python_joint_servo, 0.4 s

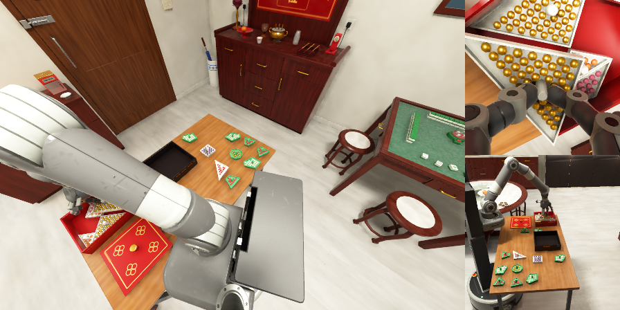R joints 0 31 -4 106 -4 44 -53, 612 -20 109, 9 4 -100, 84 53 9, 7, tips 0 -17 175, 30 94 176, 0 13 178, -30 94 176. Torso joints 751. Base. Head -76 53. Camera -42 85 811, 15 -58 -80, -97 -25 0
arm.servo_j([0.000, 0.544, -0.073, 1.855, -0.065, 0.771, -0.925])
arm.gripper.move(0.007)
arm.move_thumb(0.000, -0.017, 0.175)
arm.move_index(0.030, 0.094, 0.176)
arm.move_middle(0.000, 0.013, 0.178)
arm.move_ring(-0.030, 0.094, 0.176)
torso.move(0.751)
base.move(0.000, 0.000, 0.000)
head.move(-1.321, 0.929)

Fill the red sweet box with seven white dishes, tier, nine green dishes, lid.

arm.servo_j([0.002, 0.583, -0.071, 1.862, -0.052, 0.713, -0.910])
arm.gripper.move(0.000)
arm.move_thumb(0.000, -0.003, 0.170)
arm.move_middle(0.000, -0.006, 0.168)
